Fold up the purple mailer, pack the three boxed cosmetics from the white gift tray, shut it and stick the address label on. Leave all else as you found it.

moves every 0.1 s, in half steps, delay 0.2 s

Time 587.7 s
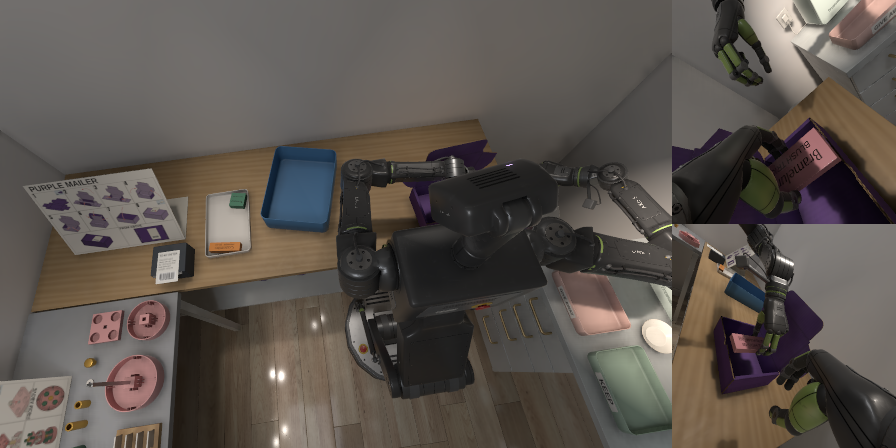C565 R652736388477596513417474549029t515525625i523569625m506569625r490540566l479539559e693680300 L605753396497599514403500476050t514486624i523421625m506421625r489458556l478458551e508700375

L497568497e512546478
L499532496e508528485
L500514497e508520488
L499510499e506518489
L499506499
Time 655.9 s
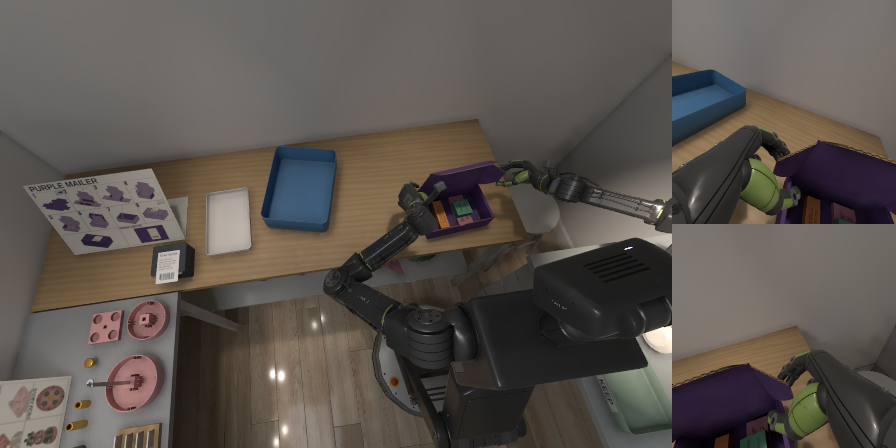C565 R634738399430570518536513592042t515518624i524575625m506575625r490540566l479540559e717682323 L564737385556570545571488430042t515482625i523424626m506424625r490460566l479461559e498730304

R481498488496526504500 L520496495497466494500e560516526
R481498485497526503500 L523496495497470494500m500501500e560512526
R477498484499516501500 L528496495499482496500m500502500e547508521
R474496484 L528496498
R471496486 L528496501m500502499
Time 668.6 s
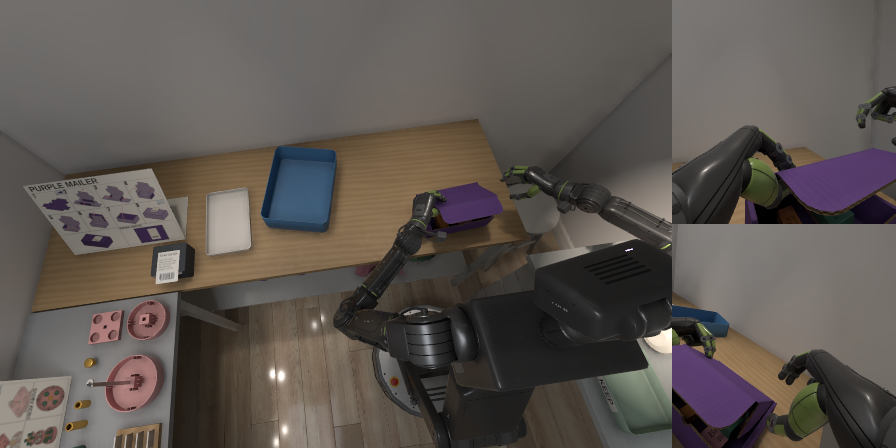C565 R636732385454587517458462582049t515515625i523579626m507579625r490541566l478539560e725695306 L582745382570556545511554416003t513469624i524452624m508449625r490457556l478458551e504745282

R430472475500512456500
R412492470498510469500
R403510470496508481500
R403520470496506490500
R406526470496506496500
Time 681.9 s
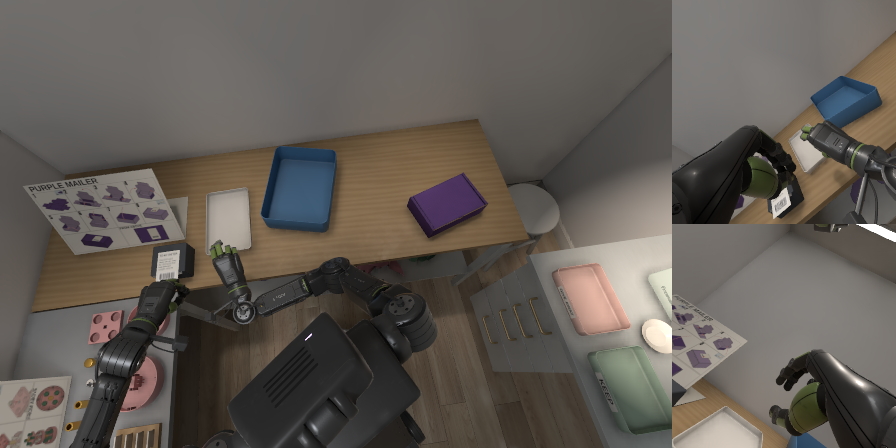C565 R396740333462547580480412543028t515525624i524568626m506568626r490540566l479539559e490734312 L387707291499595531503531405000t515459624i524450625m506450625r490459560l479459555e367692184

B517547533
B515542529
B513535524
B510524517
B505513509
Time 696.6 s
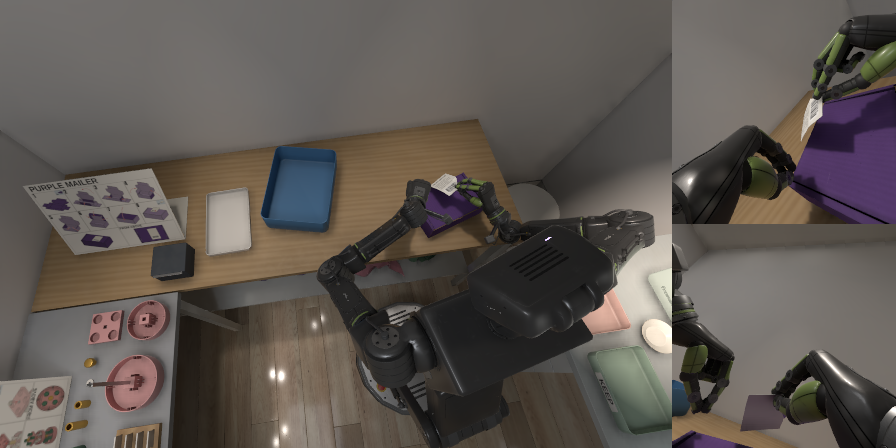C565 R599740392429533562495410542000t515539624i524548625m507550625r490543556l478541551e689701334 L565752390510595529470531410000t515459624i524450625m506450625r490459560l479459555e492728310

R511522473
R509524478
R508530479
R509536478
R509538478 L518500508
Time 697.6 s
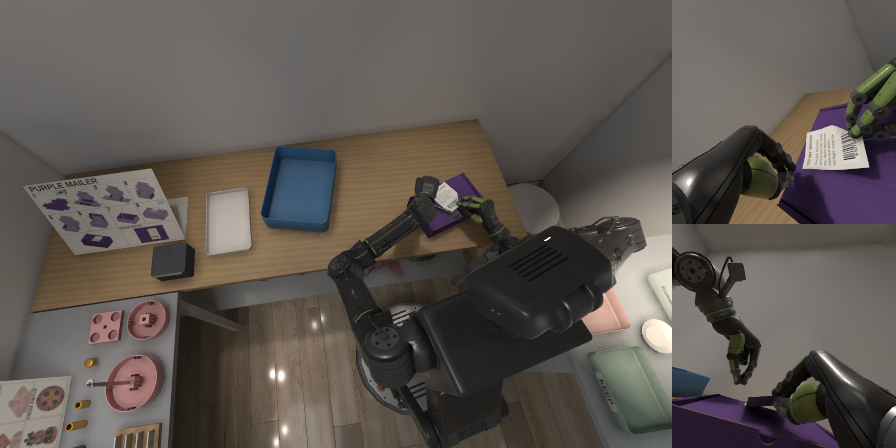C565 R604756382429533562495410542000t515539624i523547625m506550626r490543556l478541551e688708332 L575753395510595529470530409000t515459624i524450625m506450625r490459560l479459555e502727315

Rt501508497m499494496 L536536515e535472522
Rt501509497m499493496 L517536509e521488511
Rt501510497i500499500 L506526503e513498502
Rt502512496l501500500 Lt501493498i498504498m499504498e506504497
Lt502482493i497511496m499510495
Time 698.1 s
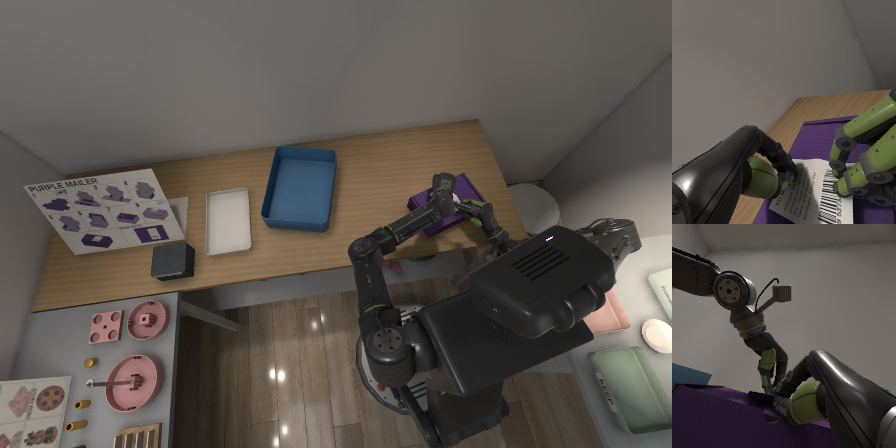C565 R604759381429533562495409542000t515538624i523548625m506550625r490543556l478541551e687710332 L590760402510595529471531410000t515458623i524450625m506450625r490459560l479459555e514719323

Ri499497499 L497516500499500501500t504472486i495516493m498516491r500499499l500500499
Rt501511496m500493496 Lt504473485m498515491r500499497l500500498
L497514500
Rt500506498i499498499m500496498 Lr500499497l500499498
Rt499500500i501500500m499500500 Li493511494
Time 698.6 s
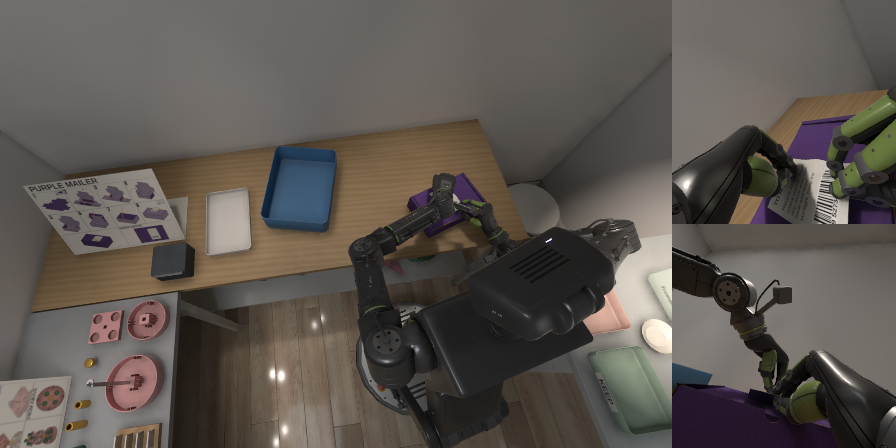C565 R604759381429533562495410542000t515539624i524549625m506550625r490543556l478541551e686710332 L590761402510595530470531410000t516453622i526453624m507451624r490458559l479459554e515719323

Rt500498500i500502500m499502500 Lt503476487l500499499
Rt500496500i500504500m500504500
Rt500489500i501514500m500513500r500499502l500499501
Rt500480499i501524499m500517500r500500504l500499504
Rt499477499i500521498r500499504l500499503
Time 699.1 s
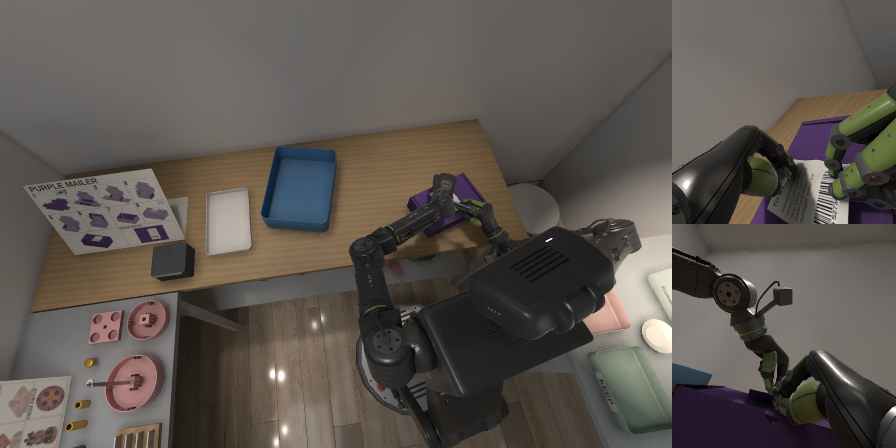C565 R604759381429533562495410542000t515538624i523549625m506552625r490543556l478541551e686710332 L591761402509595530470531410000t516452622i526453624m506452623r490457556l478458551e515719323

Rt499476500i499510500r500497504l501499505
Rt499476500m501502500r500497504l501499504
Rt499476501i500498501r500499505l501499504
Rt498474501
Rt498473501r500500502
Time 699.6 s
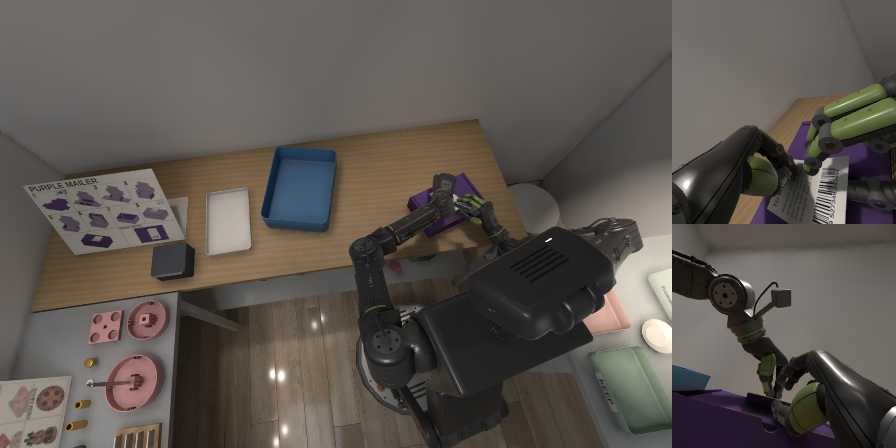C565 R604757382429533562495409542024t516531622i523571625m506569625r490540562l479539557e687709332 L591761402510595530470532410000t516452622i526453624m506452623r490457556l478458551e515719323

Rt497473501r500500501l500500501
R500518492t497472500
R505518485t497472500
R511518473t497473499
R517518460
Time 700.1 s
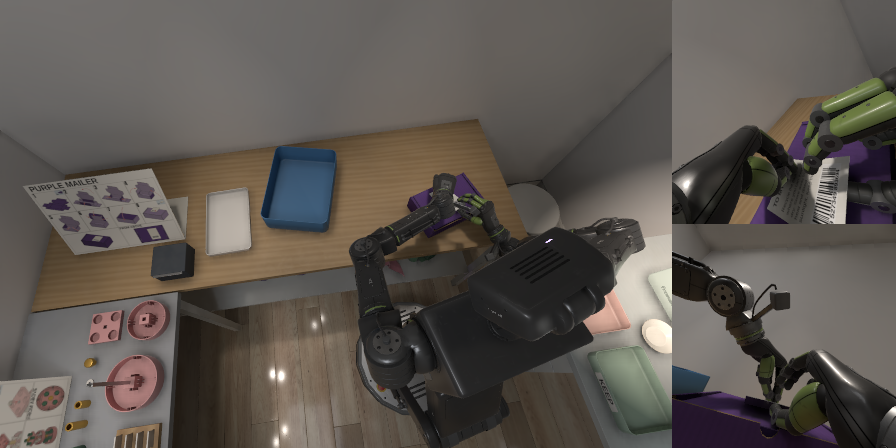C565 R604756382429533562495410543029t516526623i524569626m507569625r490540566l479539560e687708332 L591761402509595530470532410000t516452622i526453624m506451623r490457556l478458551e515719323

R523516448t498475499
R541504465499504490500
R571484494497512479500t497477499
R596464515495520469500
R594450527497522467500t495489499
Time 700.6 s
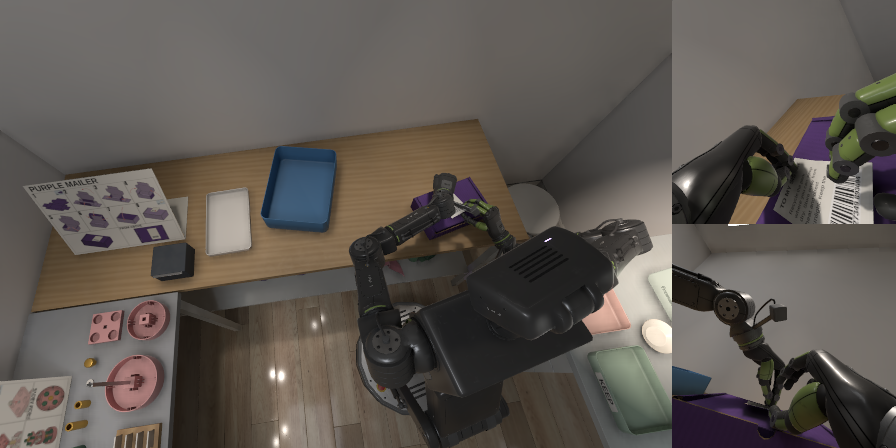C565 R608755376430534563494410542031t518523624i524569626m507569625r490540566l479539560e690705330 L591761402510595530470532410000t516452622i526453624m506451624r490457556l478458551e515719323

R591444530497522467500t498506501
R589442531495522469500t501519502
R567454522497518476500t502519501
R531476510t502513500
R507494502
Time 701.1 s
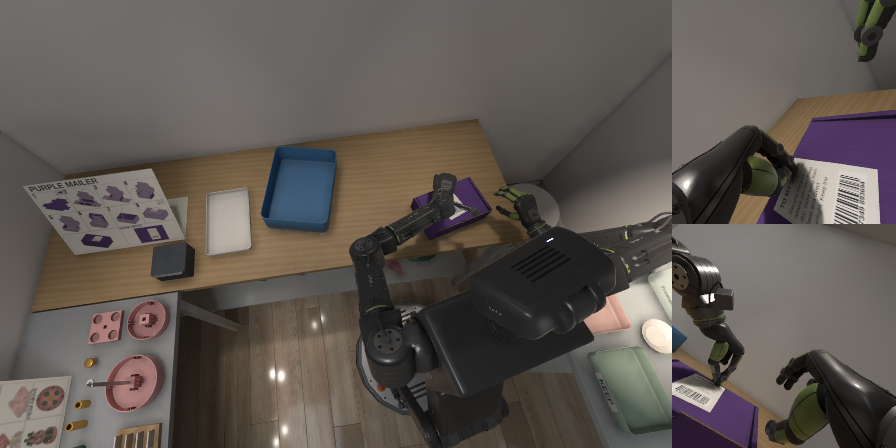C565 R635744383457555572477417550043t513511624i524569626m507569625r490540566l479539560e699676321 L591761402510595530470532410000t516452622i526453624m506451623r490457556l478458551e515719323

hold
Rt500501500
hold
hold
R497500500
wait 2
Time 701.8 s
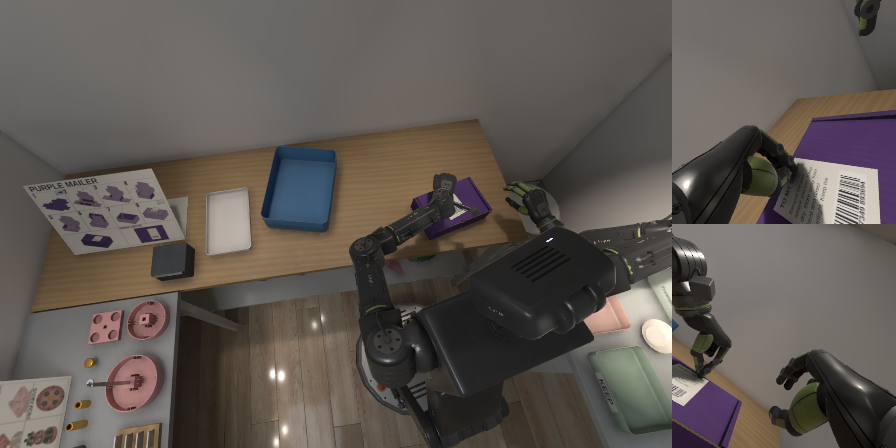C565 R639741384463557573474418551030t515524624i524569626m507569625r490540566l479539560e700671319 L591761402510595530470532410000t516452622i526453624m506451623r490457556l478458551e515719323

hold
L496494493e496488507
L499480484e488474514
L511480465e491488505
L519496447e497510494
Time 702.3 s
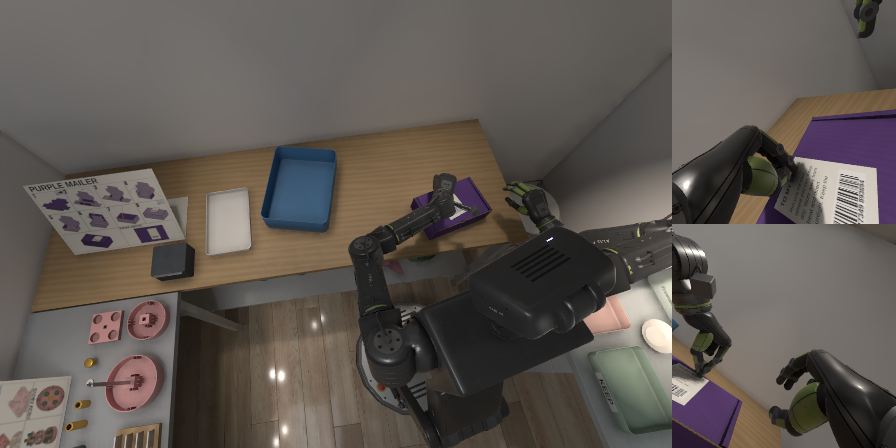C565 R639742385463557573474418551030t515524624i524569626m507569625r490540566l479539560e700672319 L591760402509595529470531410000t516452622i526453624m506451624r490457556l478458551e514718324

L514512459
L503520483
L500514497
L500502497
L502490490t502483491i494508496m499510495r499499498l500499498
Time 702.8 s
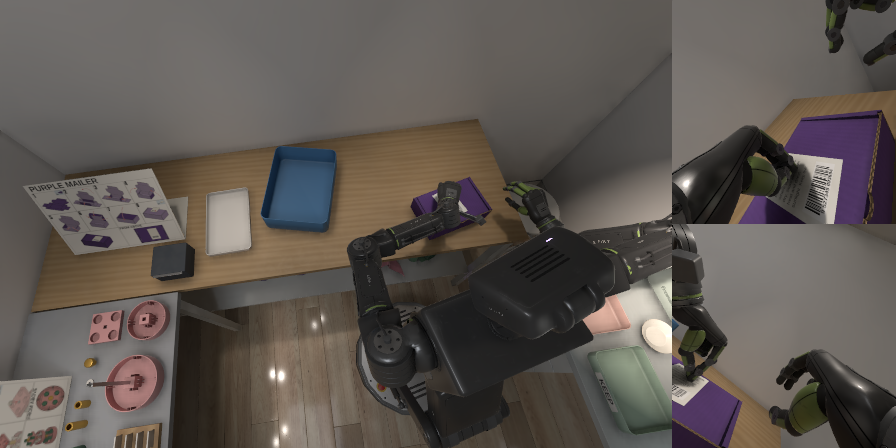C565 R639741384463557573474418551030t515524624i524569626m507569625r490540566l479539560e700672319 L594761394509595530470531410000t516452622i526453624m506452623r490457556l478458551e513719323

L508478482t501491496i496504499m499506498
L514480471t501500499i498501500m500501500r500499498
L518494461t501505501i501501500m502498501
L512512472i500501500r500501502l501501502
L503520489t500503500m500498501r500502504l501502503
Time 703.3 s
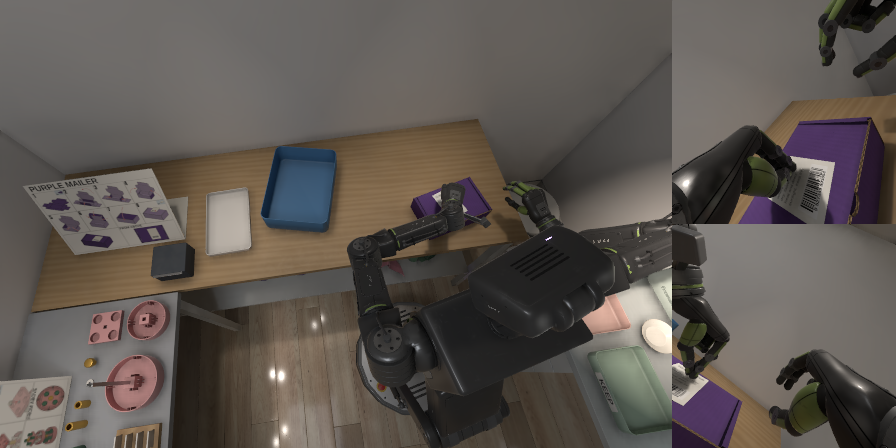C565 R639742385463557573474418551030t515524624i524569626m507569625r490540566l479539560e700672319 L596759390509595529470531410000t515454622i524451625m505452624r490456554l478457549e513719323

L499514499r500502504l501502504
L499502499r500501503e503494503
L500488492t501491496i498505497m499503498r500500502l501501502
L505476485t503479490i496511494m500510494l500500501
L511480473t504477489i496512494m499511494r500499498l500499499
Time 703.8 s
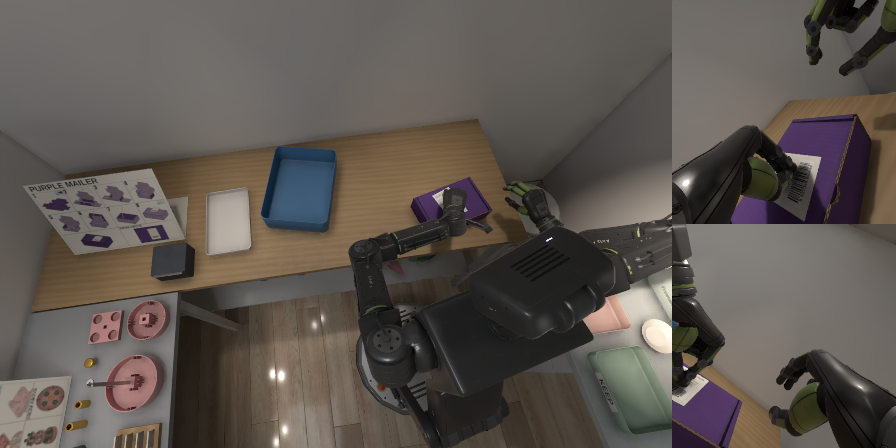C565 R639741385463557573474418551030t515524624i524569626m507569625r490540566l479539560e700672319 L597761387509595529470531410000t515456621i524451625m505452624r490459559l478460554e514721322

L515496467t504475487i496512494m500511493l500499498e512518489
L511512476t503476487i494510494r500499497
L502520490i495513493l500499498
L499514499t504475487i499519491m498512493
hold
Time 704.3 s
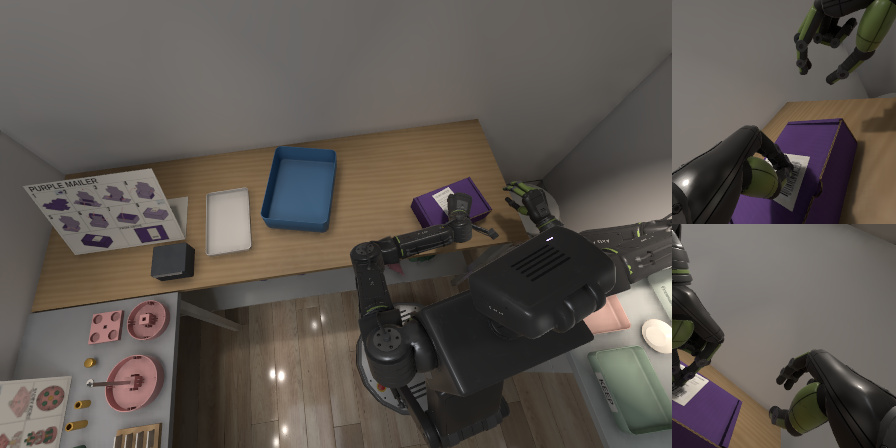C565 R639741384463557573474418551030t515524624i524569626m507569625r490540566l479539560e700672319 L600761382509595529470531410000t515453621i520448626m506453623r490457557l478459552e515723320

Lt503483492i500514494m499508496r499499498l500499498
L497500497t501492496i499508497m499504498
R497498497 Lt500501499i501503499m499500500r500499498l500499498
Lt499506501i501500500m500497502l500500499
Lt499506501i501500500m500497502r500501502l501501502
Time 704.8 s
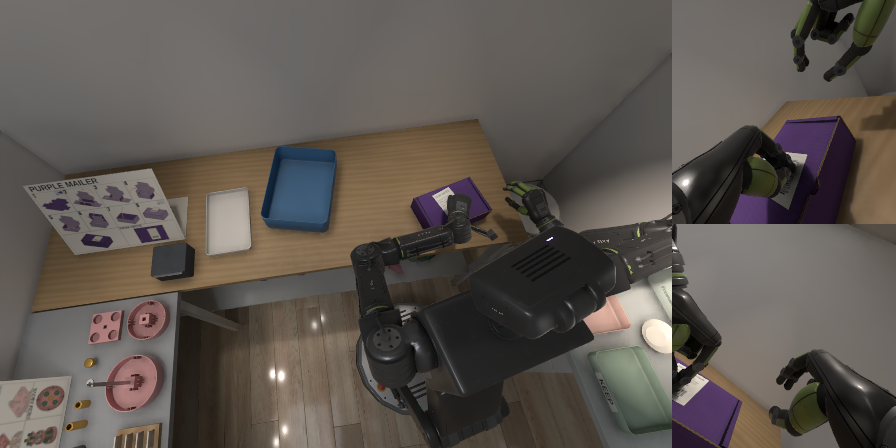C565 R639742385463557573474418551030t515524624i524569626m507569625r490540566l479539560e700672319 L600762382509595529470531410000t515452621i524449626m505453624r490456555l478457550e516724320

L499504499r500502504l501502504
L499508499r500502504l501502504
Lr500501503l501501503
hold
Lr500500501
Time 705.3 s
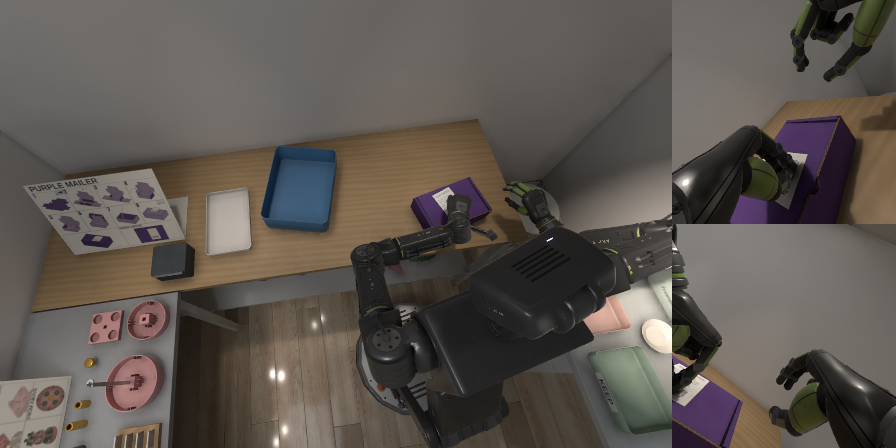C565 R639741384463557573474418551030t515524624i524569626m507569625r490540566l479539560e700672319 L600762382509595530470531410000t515455621i525449626m505453623r490458559l478459553e516724320

Lm500496502r500500501l500500501
L497504500t499504500i499501500
L494490505t500498499i498504499m500499501
L490476515t501486494i496510496m499505498
L480480535t503475488i495516492m499511493r500500499l501500499
L473496550m500511493r500499497l500499498
L480512535i497516492
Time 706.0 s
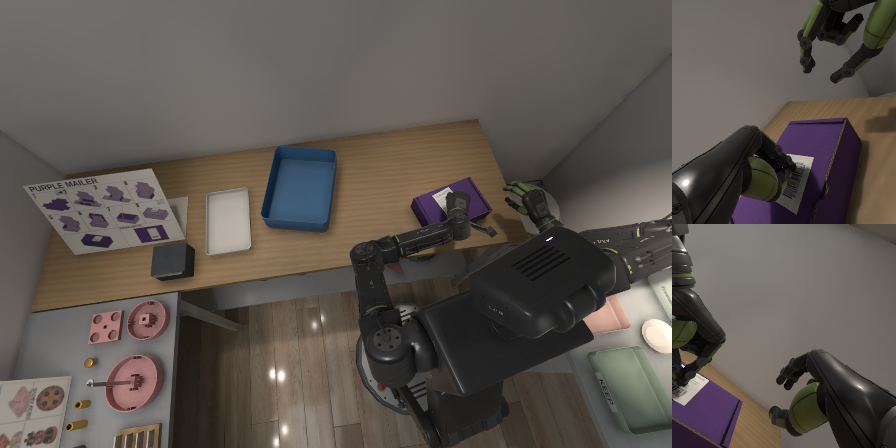C565 R639742384463557573474418551030t515524624i524569626m507569625r490540566l479539560e700672319 L599760383509595529470530409000t515454620i524450626m504453624r490458560l478459555e515723321

L491520511t503476487i500519491r500499497l500499498
L500514497l500500498
L499510496t502480490i497516493m497509495r500499498l500499498
Lt500488494i497510496m497505497r499499498l500499498e501498501
Lt498497498i498505498m497501500r499499498l500499498
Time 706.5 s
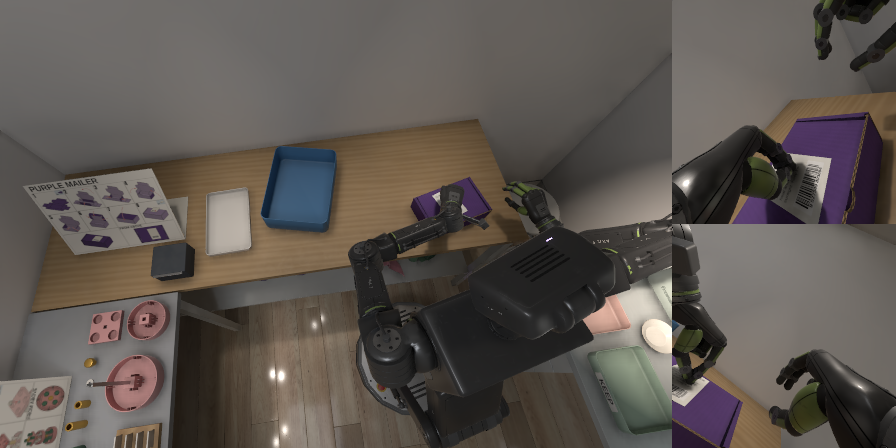C565 R639741384463557573474418551030t515524624i524569626m507569625r490540566l479539560e700672319 L595761391509595530470531410000t517452620i525449625m508453623r490457556l478458551e514722321

Lt497506501i498500500m497497502r500499498
Lt498507502r500500501l501501501
L494504497i499500500l500501501
L494480497t498511502i501495501m500491504r500503503l500501501
L488452492t498521503i502486502m499480504r500501504l501502504
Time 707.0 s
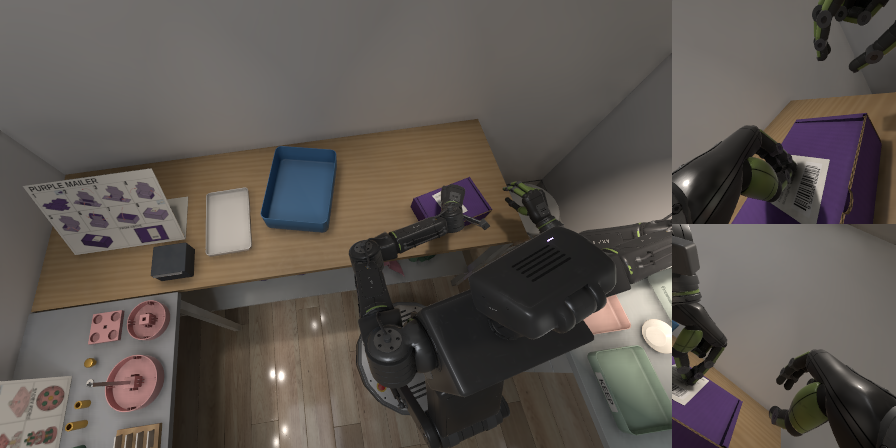C565 R639742384463557573474418551030t515524624i524569626m507569625r490540566l479539560e700672319 L596761391510595530470531410000t516454620i525448626m504453623r490456555l478458550e514721322

L462444468t498525502i501480501m500477502r500502509l502503507
L427454439t500518501i499485500m501482500r500501505l501502508e417492487
L411460425i499487499m501490499e403494475
L409460423i498494499m501496499r500500502e405492468
L411460425i499497499e408488463
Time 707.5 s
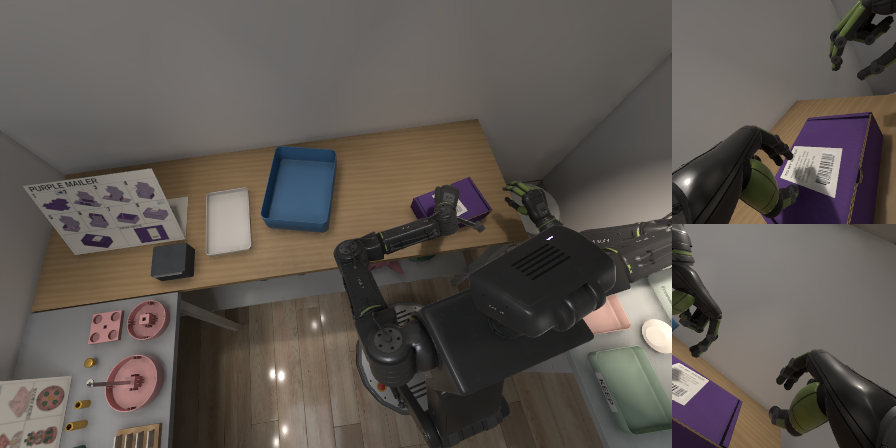C565 R639742385463557573474418551030t515524624i524569626m507569625r490540566l479539560e700672319 L585751382509595529470531410037t514480623i526429627m505427627r490459563l479461558e504719321

L416464431t501500500i499500499e416486460
L449478454t501499501m501500500r500500502e451490474
L482492481
Li500501500m501501499
L500498500t500499500
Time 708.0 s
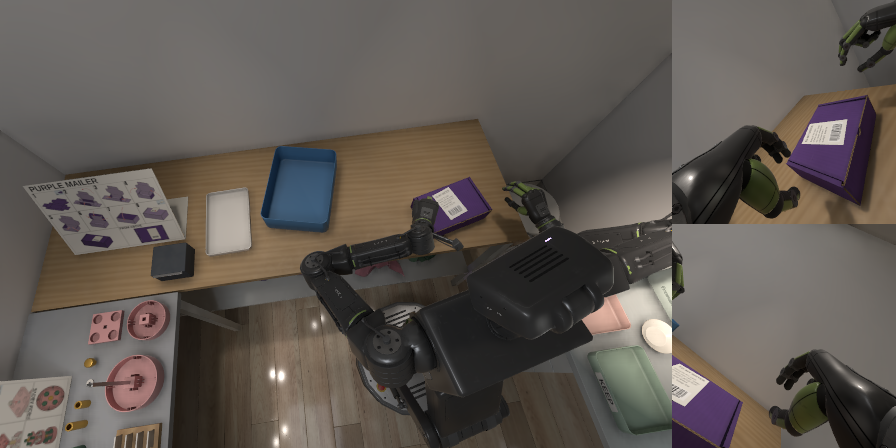C565 R639741384463557573474418551030t515524624i524569626m507569625r490540566l479539560e700672319 L566743366510595530470531410042t515482624i524425626m506425626r490459566l478461559e481717311

hold
hold
hold
hold
hold
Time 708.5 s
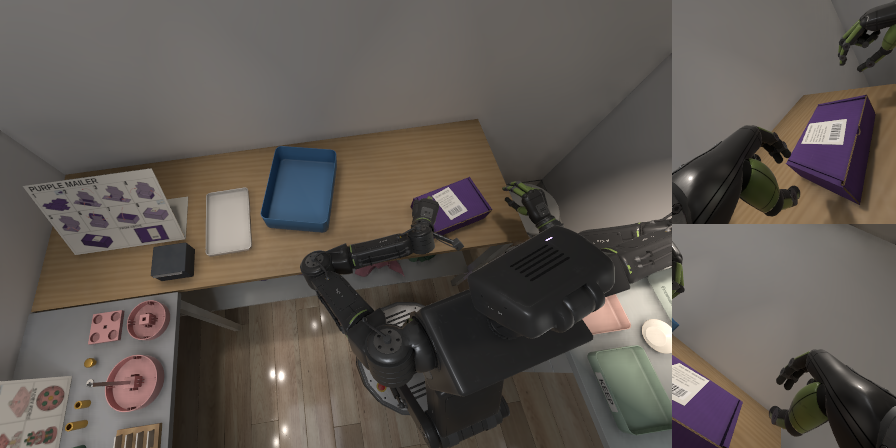C565 R639742384463557573474418551030t515524624i524569626m507569625r490540566l479539560e700672319 L567743367509595529470530410040t515481624i524426626m506426625r490459566l478461559e481717311

hold
hold
hold
hold
hold
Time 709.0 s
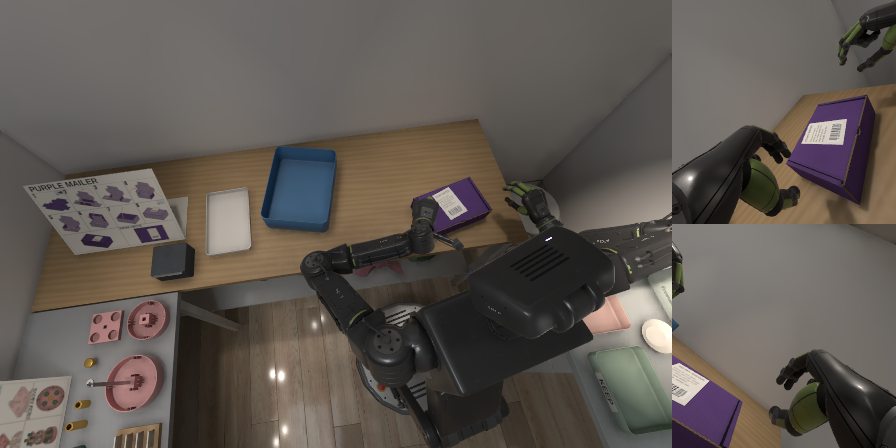C565 R639742384463557573474418551030t515524624i524569626m507569625r490540566l479539560e700672319 L567743367509595529470530410040t515481624i524426626m506426625r490459566l478461559e481717312

hold
hold
hold
hold
hold
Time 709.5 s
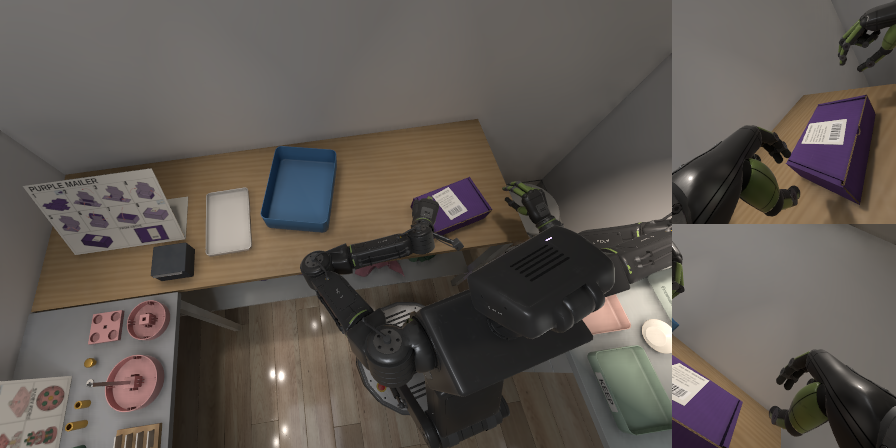C565 R639742384463557573474418551030t515524624i524569626m507569625r490540566l479539560e700672319 L567743367509595529470530410040t515481624i524426626m506426625r490459566l478461559e481717312

done
